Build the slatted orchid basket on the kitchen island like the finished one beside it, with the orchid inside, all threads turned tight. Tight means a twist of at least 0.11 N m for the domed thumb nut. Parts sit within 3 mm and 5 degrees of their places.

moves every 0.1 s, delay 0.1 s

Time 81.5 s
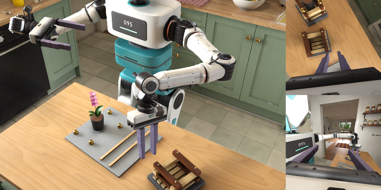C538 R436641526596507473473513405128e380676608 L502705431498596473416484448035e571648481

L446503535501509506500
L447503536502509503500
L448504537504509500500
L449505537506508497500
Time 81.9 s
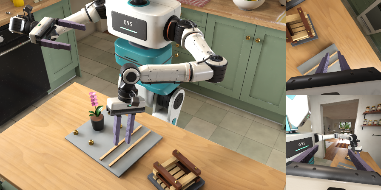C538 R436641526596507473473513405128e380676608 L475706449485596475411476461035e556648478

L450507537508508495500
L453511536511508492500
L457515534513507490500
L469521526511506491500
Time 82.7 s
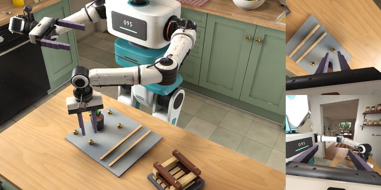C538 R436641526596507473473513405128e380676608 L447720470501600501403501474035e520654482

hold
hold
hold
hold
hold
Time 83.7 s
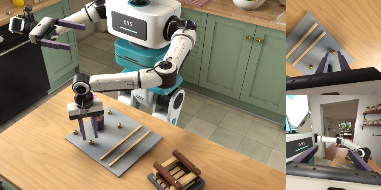C538 R436641526596507473473513405128e380676608 L447727470500600500403500474035e521657482

L500520500
L500515500
L500507500
hold
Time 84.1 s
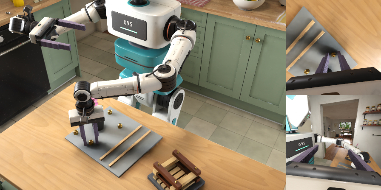C538 R436641526596507473473513405128e380676608 L447734471500600500403500474035e520660482

hold
L500500500500499500464
hold
hold
hold
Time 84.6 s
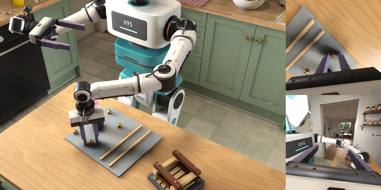C538 R436641526596507473473513405128e380676608 L447734470500600500404500473035e520660482

hold
hold
hold
hold
hold
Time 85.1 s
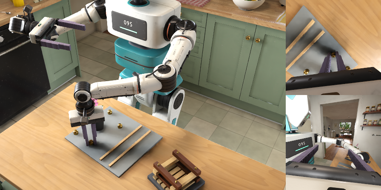C538 R436641526596507473473513405128e380676608 L447734470500600500404500473019e520660482

hold
L500491500
L501481499
L506470494498495502500e512482494
L514463487495489505500
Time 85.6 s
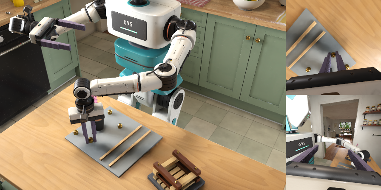C538 R436641526596507473473513405128e380676607 L448727469499600499404499471019e523656481

L528466475492480509500
L539474465491472512500
L545481461492468512500
L547484460494467511500
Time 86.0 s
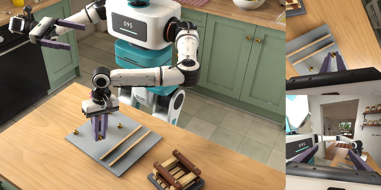C538 R436641526596507473473513405128e379677607 L463714456486598483424479439019e547651477

L547486460496468509500
L549488461499468507500
L549489462501468506500
L550489462502468506500e529494507
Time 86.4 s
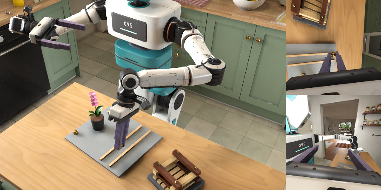C538 R436641526596507473473513405128e380677607 L484709439485595473464470412019e566651480

L550489463504468504500
L551490463506468503500
L551492464509468502500
L550493465511468502500
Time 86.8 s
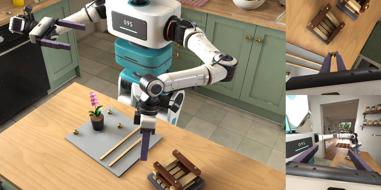C538 R436641526596507473473513405128e380676608 L506704423492597477512478403019e573649482

L545496470512471500500
L539499475513475498500
L532505479512479498500
L525515484509484498500
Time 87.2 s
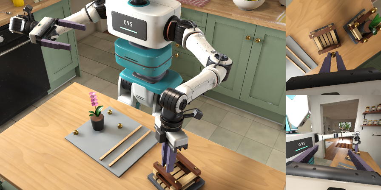C538 R436641526596507473473513405128e380676608 L524704412498600495549497413019e564648479

L517521490506490498500
L507519495502496498500
L501513498
hold
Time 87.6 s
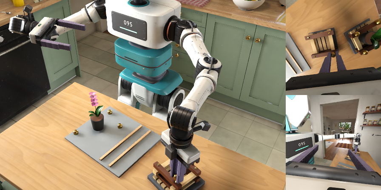C538 R436641526596507473473513405128e380676608 L528712409500600500557500418019e558650478

L500501500500500500500
hold
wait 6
L500501500
L500502500
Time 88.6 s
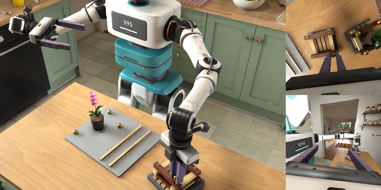C538 R436641526596507473473513405128e380676608 L528712409500600500557500418019e558650478

L500503500
L500503500
L500503500
L500504500
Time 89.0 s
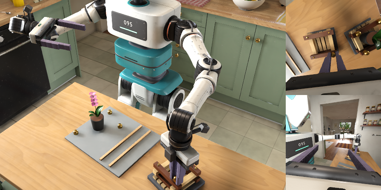C538 R436641526596507473473513405128e380676608 L528713409500600500557500418019e558651478

L500505500
L500504500
L500502500
hold
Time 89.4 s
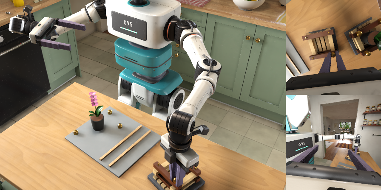C538 R436641526596507473473513405128e380676608 L528715409500600500557500418019e558651478

hold
L500500500500525500500
L500500500500550500500
L500500500500559500500
L500500500500560500500
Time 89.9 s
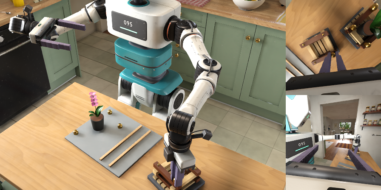C538 R436641526596507473473513405128e380676608 L528715409500600500513500401019e558651478

L500500500500560500500
L500500500500560500500
L500500500500560500500
L500500500500560500500
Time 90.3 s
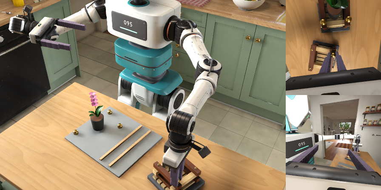C538 R436641526596507473473513405128e380676608 L528715409500600500431500428019e558651478

L500500499500560500500
L500500499500560500500
L500500499500560500500
L500500499500560500500
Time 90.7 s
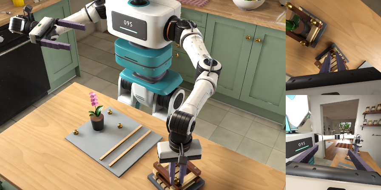C538 R436641526596507473473513405128e380676608 L529715409500600500400500509019e558651478

L500500499500560500500
L500500499500560500500
L499500499500560500500
L499500499500560500500
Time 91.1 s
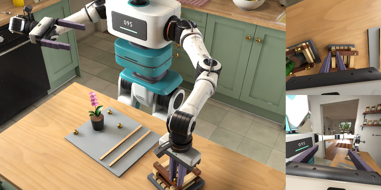C538 R436641526596507473473513405128e380676608 L529715409500600500445500584019e558651478

L499500500500560500500
L499500500500560500500
L499500500500560500500
L499500500500560500500
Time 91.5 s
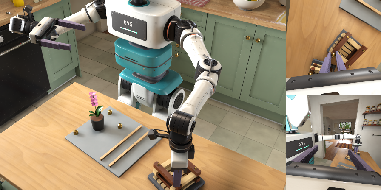C538 R436641526596507473473513405128e380676608 L529715409500600500531500595019e558651478

L499500500500560500500
L499500500500560500500
L499500500500560500500
L500500500501557500512
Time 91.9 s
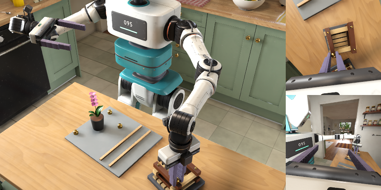C538 R436641526596507473473513405128e380676608 L529715409500600500594500535019e558651478

L500500500501536500500
L500500500500513500500
hold
hold
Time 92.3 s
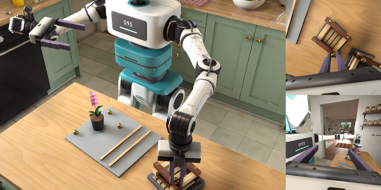C538 R436641526596507473473513405128e380676608 L528715409500600500600500492030e558651478

hold
hold
hold
L500500500500475500500
L500500500500450500500
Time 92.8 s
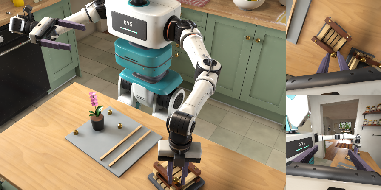C538 R436641526596507473473513405128e380676608 L529715409500600500600500496031e558651478

L500500500500441500500e501497500
L500500500500440500500
L500500500500440500500
L500501501500440500500
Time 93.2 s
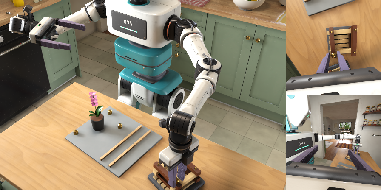C538 R436641526596507473473513405128e380676608 L529715409500600500558500582031e558651478

L500500500500440500500
L500500500500440500500
L500500500500440500500
L500500500500440500500
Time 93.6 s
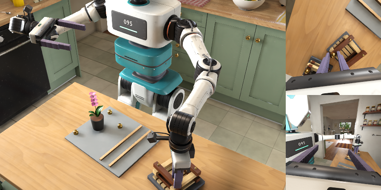C538 R436641526596507473473513405128e380676608 L529715409500600500483500599031e558651478

L500500500500440500500
L500500500500440500500
L500500500500440500500
L500500500500440500500
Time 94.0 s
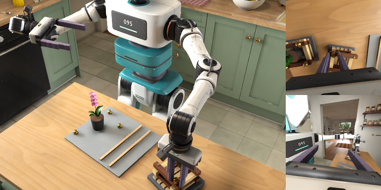C538 R436641526596507473473513405128e380676608 L529715409500600500407500538031e558651478

L500500500500440499500
L500500500500440499500
L499500500500440500500
L500500500500440500500
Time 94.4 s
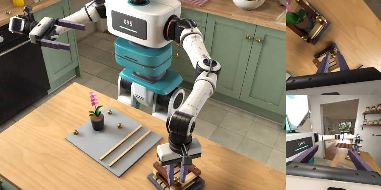C538 R436641526596507473473513405128e380676608 L528716409500600500413500451031e558652478

L500500500500440500500
L500500500500440500500
Re499500500 L500500500500440500500e501497500
L500500500500440499500
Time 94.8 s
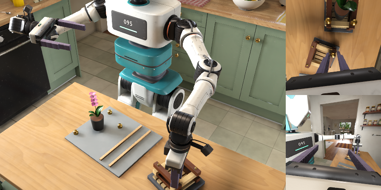C538 R436641526596507473473513405128e380676608 L528716409500600500484500401031e558651478

L500499500500440500500
L500500500500444500469
L501501500500465500500
L500500500500487500500
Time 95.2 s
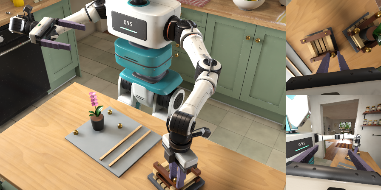C538 R436641526596507473473513405128e379676608 L529716409500600500553500415031e558651478

hold
hold
hold
hold
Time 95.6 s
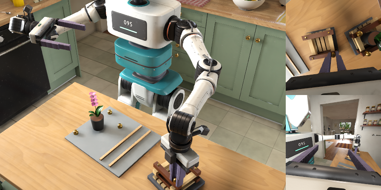C538 R436641526596507473473513405128e379676608 L528715409500600500557500418019e558651478

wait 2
L500500500500525500500
L500500500500550500500
L500500500500559500500
L500500500500560500500
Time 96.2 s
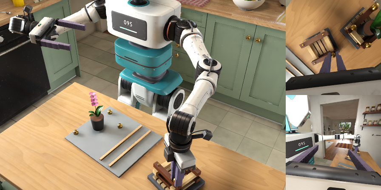C538 R436641526596507473473513405128e379676608 L528715409500600500513500401019e558651478

L500500500500560500500
L500500500500560500500
L500500500500560500500
L500500500500560500500
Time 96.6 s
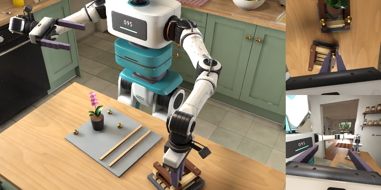C538 R436641526596507473473513405128e379676608 L528716409500600500431500428019e558651478

L500500500500560500500
L500500500500560500500
L500500500500560500500
L500500500500560500500
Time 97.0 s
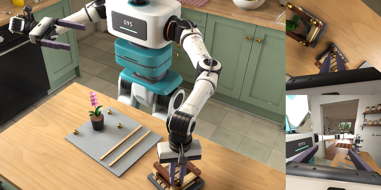C538 R436641526596507473473513405128e379676608 L529716409500600500400500509019e558651478

L500500500500560500500
L500500500500560500500
L500500500500560500500
L500500500500560500500
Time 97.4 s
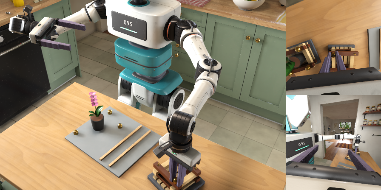C538 R436641526596507473473513405128e379676608 L529716409500600500445500584019e558651478

L500500500500560500500
L500500500500561500500
L500500500500561500500
L500500500500560500500
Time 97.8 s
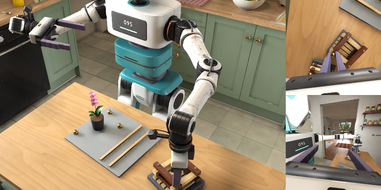C538 R436641526596507473473513405128e379676608 L529716409500600500532500595019e558651478

L500500500500559500500
L500500500500560500500
L500500500500560500500
L500499500500556500512
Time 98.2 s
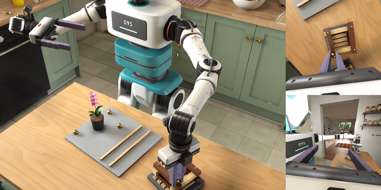C538 R436641526596507473473513405128e379676608 L529716409500600500589500545019e558651478

L500499500500535500500
L500499500500513500500
hold
hold
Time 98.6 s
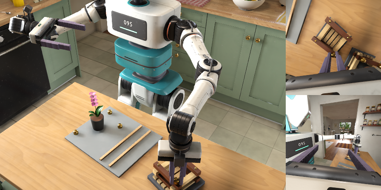C538 R436641526596507473473513405128e379676608 L529716409500600500600500492019e558651478

hold
hold
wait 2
L500500500500475500500
L500501500500450500500
